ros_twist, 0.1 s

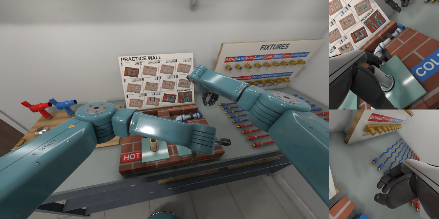R 646 -252 98, -1 -3 -100, 28 -96 2, 11, tips 16 34 124, 24 60 125, 7 60 125. L 418 -105 65, 0 -7 -100, -98 -19 1, 96, tips 16 20 118, 22 -114 119, 4 -115 121. Base. Head 0 43. Camera 155 0 508, 73 0 -68, 0 -100 0

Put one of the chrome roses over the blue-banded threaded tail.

right_twist: {linear: {x: 0.000, y: 0.000, z: 0.000}, angular: {x: 0.00, y: 0.00, z: 0.00}}
right_gripper: {position: 0.011}
right_thumb: {thumb_x: 0.000, thumb_y: 0.000, thumb_z: 0.000}
right_index: {index_x: 0.000, index_y: 0.000, index_z: 0.000}
right_middle: {middle_x: 0.000, middle_y: 0.000, middle_z: 0.000}
left_twist: {linear: {x: 0.000, y: 0.000, z: 0.070}, angular: {x: 0.00, y: 0.00, z: 0.00}}
left_gripper: {position: 0.096}
left_thumb: {thumb_x: 0.000, thumb_y: 0.000, thumb_z: 0.000}
left_index: {index_x: 0.000, index_y: 0.000, index_z: 0.000}
left_middle: {middle_x: 0.000, middle_y: 0.000, middle_z: 0.000}
cmd_vel: {linear: {x: 0.000, y: 0.000}, angular: {z: 0.00}}
head: {pan: 0.00, tilt: 0.00}
